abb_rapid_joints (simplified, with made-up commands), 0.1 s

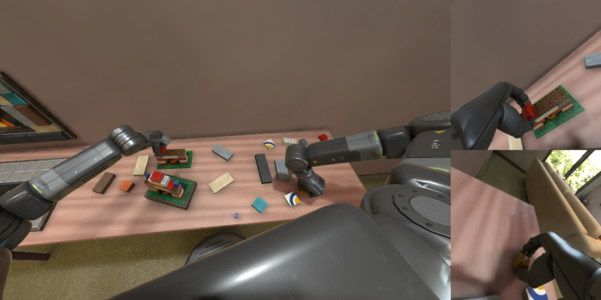R joints 65 73 -114 117 -117 90 8, 191 -431 22, 0 0 -100, -69 -72 0, 26, tips 15 26 124, 24 67 125, 7 68 125, -10 41 57, -22 41 51. L joints 61 33 -78 93 39 -58 48, 531 91 106, 1 -1 -100, -95 32 -1, 26, tips 15 -25 124, 23 -66 125, 6 -66 125, -10 -43 56, -22 -42 51. Torso joints 381. Base. Head -20 54. Camera 59 -27 663, 55 -20 -81, -34 -94 0
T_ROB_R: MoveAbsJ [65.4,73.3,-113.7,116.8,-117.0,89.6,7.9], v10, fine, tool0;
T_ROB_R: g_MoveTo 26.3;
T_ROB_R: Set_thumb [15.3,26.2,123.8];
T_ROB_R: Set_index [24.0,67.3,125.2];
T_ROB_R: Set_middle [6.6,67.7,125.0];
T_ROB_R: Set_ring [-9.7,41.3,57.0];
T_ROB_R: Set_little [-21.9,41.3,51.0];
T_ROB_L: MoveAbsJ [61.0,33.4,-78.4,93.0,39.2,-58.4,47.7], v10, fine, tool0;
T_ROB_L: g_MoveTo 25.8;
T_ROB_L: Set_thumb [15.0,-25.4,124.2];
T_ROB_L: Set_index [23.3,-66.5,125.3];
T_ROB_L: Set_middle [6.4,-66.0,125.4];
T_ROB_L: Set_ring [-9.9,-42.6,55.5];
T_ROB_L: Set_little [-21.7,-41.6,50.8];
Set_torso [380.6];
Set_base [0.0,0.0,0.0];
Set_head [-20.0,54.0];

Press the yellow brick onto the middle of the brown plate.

T_ROB_R: MoveAbsJ [65.4,73.3,-113.7,116.7,-116.9,89.6,7.9], v10, fine, tool0;
T_ROB_R: g_MoveTo 11.6;
T_ROB_R: Set_thumb [17.2,46.0,117.4];
T_ROB_R: Set_index [22.6,56.5,122.3];
T_ROB_R: Set_middle [6.2,57.8,121.0];
T_ROB_R: Set_ring [-9.8,41.9,56.5];
T_ROB_R: Set_little [-21.5,41.4,50.7];
T_ROB_L: MoveAbsJ [60.2,33.0,-78.7,92.1,38.5,-57.5,47.7], v80, fine, tool0;
T_ROB_L: g_MoveTo 10.9;
T_ROB_L: Set_thumb [16.2,-50.3,116.3];
T_ROB_L: Set_index [21.9,-54.7,122.1];
T_ROB_L: Set_middle [5.8,-53.7,120.6];
T_ROB_L: Set_ring [-10.1,-42.1,56.0];
T_ROB_L: Set_little [-21.4,-41.6,50.8];
Set_base [0.0,-0.1,0.0];
